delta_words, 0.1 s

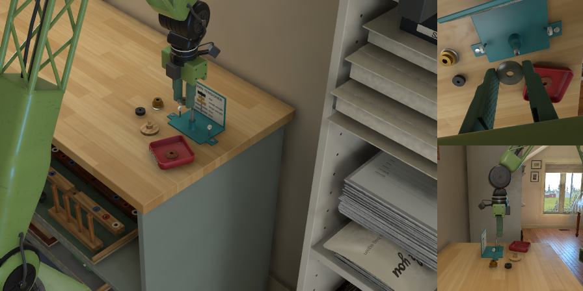R -54 1048 1447, 0 100 0, 71 0 -70, 32. Camera 1130, 2 63 77, 100 -3 0

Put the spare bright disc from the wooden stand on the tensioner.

R right 17 down 8 away 2 tipaway 0 close 8
